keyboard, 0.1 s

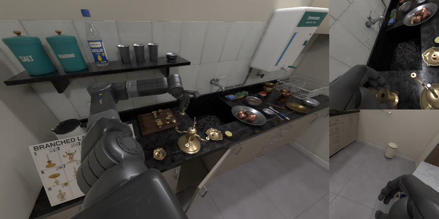R 487 445 -642, -9 94 32, 96 0 29, 19, tips 15 30 124, 23 64 125, 7 64 125, -10 40 66, -22 39 59. L 112 408 528, -1 100 -1, -55 -1 -84, 18, tips 15 -30 124, 24 -62 125, 6 -64 125, -10 -42 56, -22 -41 51. Base. Head 57 38. Camera 666, 0 62 79, 100 0 0

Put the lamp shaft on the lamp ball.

L> d11 r11 s14 e2 x15
